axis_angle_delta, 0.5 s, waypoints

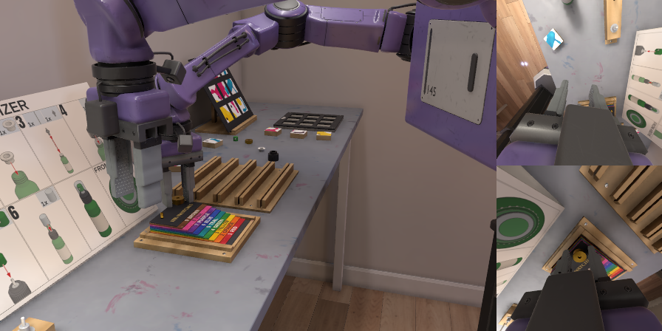R 595 -128 916, 0 1 -100, -90 -43 0, 34. L 629 201 1061, 0 0 -100, 69 -72 0, 42. Base. Camera 554 752 1273, -11 -94 -32, -99 11 -1

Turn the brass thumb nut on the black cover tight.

right position: 0.0 -0.1 0.0; rotation: 0.00 0.00 1.00 73.4
left position: 0.0 -0.1 0.0
base: 0.0 0.0 0.0
